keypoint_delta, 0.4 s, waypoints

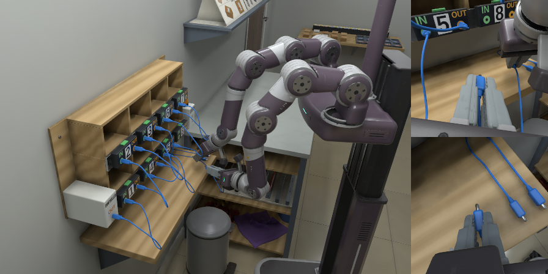R -5 851 1357, -49 78 38, 66 5 75, 12. L 47 804 1193, -72 14 68, 69 30 66, 12. Base. Camera 902, 2 48 88, 100 -3 0

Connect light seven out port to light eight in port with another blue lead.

R510420568490499471470501457 L567479548477500477495504491 B500499500
